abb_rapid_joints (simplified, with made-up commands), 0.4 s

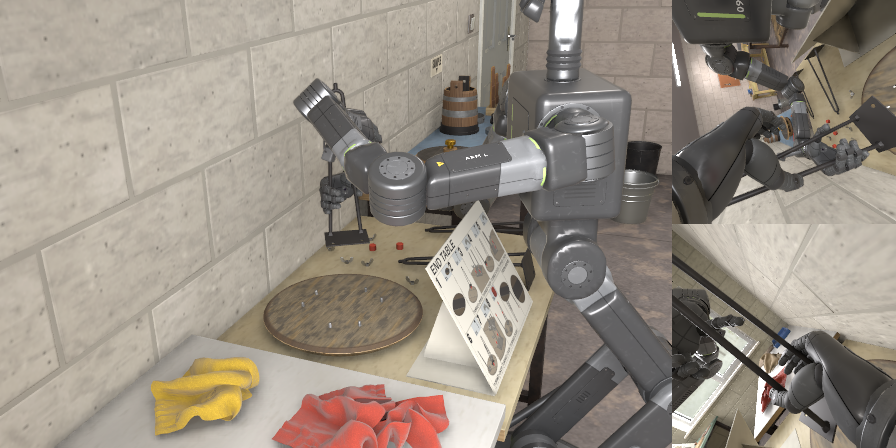R joints 16 23 -1 93 110 -72 16, 437 -131 299, -35 94 1, 94 35 4, 32, tips 14 16 123, 20 67 123, 5 58 122, -13 66 120, -28 86 109. L joints 83 16 -67 83 123 -74 -119, 426 -114 406, 24 -73 -64, 96 25 8, 77, tips 15 -1 124, 21 -93 125, 4 -93 125, -12 -94 122, -28 -95 107. Torso joints 331. Base. Camera 381 1360 818, 5 -93 -37, -100 -4 -4
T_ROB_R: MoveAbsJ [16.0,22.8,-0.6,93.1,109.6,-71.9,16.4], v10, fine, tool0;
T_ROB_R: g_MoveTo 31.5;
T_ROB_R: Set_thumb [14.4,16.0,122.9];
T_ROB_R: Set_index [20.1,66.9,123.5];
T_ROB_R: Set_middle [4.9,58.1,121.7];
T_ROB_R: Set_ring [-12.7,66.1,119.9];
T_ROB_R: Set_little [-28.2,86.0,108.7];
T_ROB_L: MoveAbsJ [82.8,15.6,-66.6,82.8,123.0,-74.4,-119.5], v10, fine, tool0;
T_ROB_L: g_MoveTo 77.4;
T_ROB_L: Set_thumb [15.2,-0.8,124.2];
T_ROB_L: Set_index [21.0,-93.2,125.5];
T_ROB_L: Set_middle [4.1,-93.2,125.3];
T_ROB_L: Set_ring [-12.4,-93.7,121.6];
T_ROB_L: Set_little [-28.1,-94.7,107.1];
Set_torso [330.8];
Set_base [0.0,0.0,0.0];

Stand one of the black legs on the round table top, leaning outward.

T_ROB_R: MoveAbsJ [16.0,23.0,-0.6,93.6,109.5,-71.7,16.7], v10, fine, tool0;
T_ROB_R: g_MoveTo 16.5;
T_ROB_R: Set_thumb [19.7,53.0,112.9];
T_ROB_R: Set_index [20.6,51.6,120.3];
T_ROB_R: Set_ring [-12.6,64.1,119.9];
T_ROB_R: Set_little [-27.2,82.2,109.6];
T_ROB_L: MoveAbsJ [80.7,7.7,-69.4,71.8,121.9,-74.8,-126.5], v150, fine, tool0;
T_ROB_L: g_MoveTo 77.2;
T_ROB_L: Set_thumb [15.3,-0.6,124.2];
T_ROB_L: Set_middle [4.0,-93.1,125.3];
T_ROB_L: Set_ring [-12.5,-92.9,121.6];
Set_base [0.2,0.1,0.0];
